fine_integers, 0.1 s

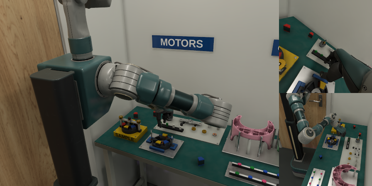R 448 -125 78, 3 0 -100, 100 -9 3, 18, tips 15 24 124, 15 70 125, 6 43 72, -10 40 64, -22 40 56. Base. Camera -541 -541 737, 80 44 -41, 46 -89 -7
44848,-12546,7758,23030,21083,371,1767,1520,2380,12448,1526,6963,12543,637,4330,7227,-1016,4046,6372,-2188,3965,5574,0,0,0

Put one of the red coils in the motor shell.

49097,-9833,7709,23028,21068,390,1778,1497,2359,12449,1509,6939,12538,636,4319,7406,-1021,4047,6550,-2116,3955,5645,1,1,-2
